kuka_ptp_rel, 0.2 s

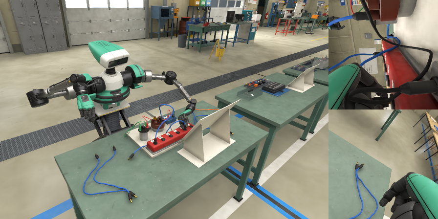R joints 117 80 -76 118 82 -90 45, 462 -325 321, 1 1 -100, 99 -14 1, 16, tips 15 25 124, 16 68 125, 6 44 74, -10 40 66, -21 39 60. L joints 84 71 -95 81 -10 52 20, 580 286 92, 74 -39 -54, 34 92 -21, 0, tips 1 -44 120, 15 -64 128, 7 -45 63, -10 -43 56, -22 -42 51. Torso joints 215. Base. Camera 1429 -644 917, -67 57 -48, 63 77 4

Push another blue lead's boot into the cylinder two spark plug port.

R: PTP_REL {A1 0.02, A2 0.07, A3 0.02, A4 0.05, A5 0.03, A6 0.00, A7 -0.01}
R: GRIP(15.1)
L: PTP_REL {A1 -0.19, A2 -1.70, A3 0.25, A4 -3.27, A5 -0.18, A6 4.15, A7 -1.13}
